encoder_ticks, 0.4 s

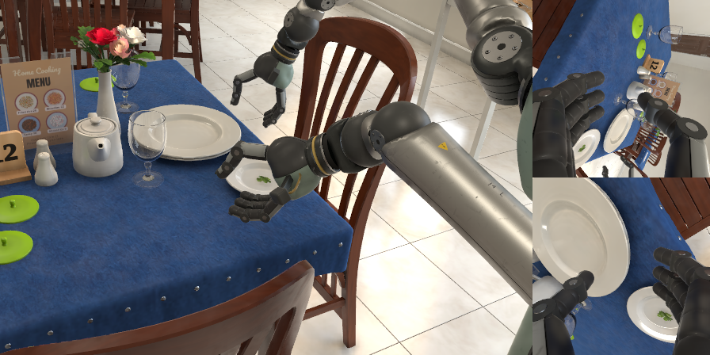R joints 45 124 -69 109 -45 3 -59, 304 -714 106, 31 -24 -92, -76 52 -39, 68, tips 0 -41 145, 23 44 147, 0 45 147, -23 45 146. L joints 78 -3 -70 87 -56 -40 -77, 575 -286 213, 52 -62 -59, 37 -46 81, 38, tips 0 28 145, 23 -27 146, 0 -27 146, -23 -27 146. Torso joints 619. Camera 964 398 731, -46 -71 -53, -87 49 9
2559,3454,1260,3287,1539,2086,1381,68,0,-41,145,23,44,147,0,45,147,-23,45,146,2931,2013,1254,3037,1406,1590,1173,38,0,28,145,23,-27,146,0,-27,146,-23,-27,146,619

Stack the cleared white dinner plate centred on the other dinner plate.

2642,3591,1203,3418,1641,2030,1374,72,0,-45,144,23,44,147,0,44,147,-23,44,146,2932,2011,1254,3033,1408,1592,1171,38,0,28,145,23,-28,146,0,-27,146,-23,-28,146,618
